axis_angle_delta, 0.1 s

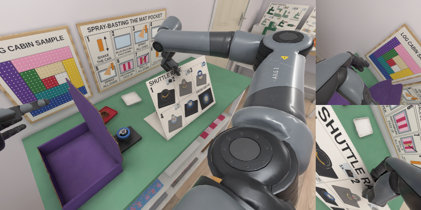R 512 -567 241, -44 -43 -79, 87 1 -49, 0, tips 17 38 123, 24 52 124, 6 52 124, -13 51 121. L 531 -6 349, 53 -78 -32, -65 -62 43, 96, tips 17 13 122, 29 -106 123, 6 -107 125, -18 -107 121. Base. Camera 111 -58 603, 54 -52 -66, -69 -72 0

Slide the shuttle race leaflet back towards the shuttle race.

right position: 0.1 3.1 0.0; rotation: 0.19 0.01 -0.98 0.3; thumb: 0.3 2.3 -1.0; index: -0.1 -1.1 -0.5; middle: 0.0 -0.7 -0.3; ring: 0.0 -0.5 -0.2
left position: 0.0 0.0 0.0
base: 0.0 0.0 0.0
